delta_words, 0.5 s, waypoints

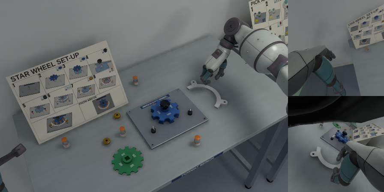R 262 896 930, -2 100 0, -85 -1 -52, 15, tips 24 33 133, 26 83 135, 9 55 93. L -407 632 311, -1 100 0, 75 0 -66, 119, tips 22 14 152, 30 -130 154, 6 -130 154. Camera 946, -4 72 69, 100 6 0

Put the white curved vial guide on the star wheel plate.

R left 1 down 49 near 14 ccw 6 open 1t500500500i500499500m500500500 L right 1 up 1
